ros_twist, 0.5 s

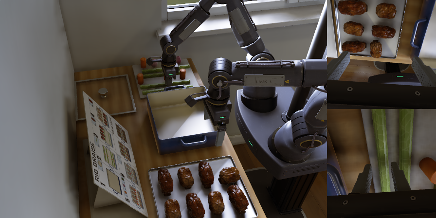R 432 -346 909, 0 0 -100, -2 -100 0, 33. L 408 180 1142, 0 0 -100, 0 -100 0, 110. Base. Camera 729 889 1946, -16 -71 -68, -98 22 0

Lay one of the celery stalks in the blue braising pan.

right_twist: {linear: {x: -0.001, y: 0.000, z: -0.033}, angular: {x: 0.00, y: 0.01, z: 0.00}}
right_gripper: {position: 0.015}
left_twist: {linear: {x: 0.000, y: 0.000, z: 0.000}, angular: {x: 0.00, y: 0.00, z: 0.00}}
left_gripper: {position: 0.110}
cmd_vel: {linear: {x: 0.000, y: 0.000}, angular: {z: 0.000}}
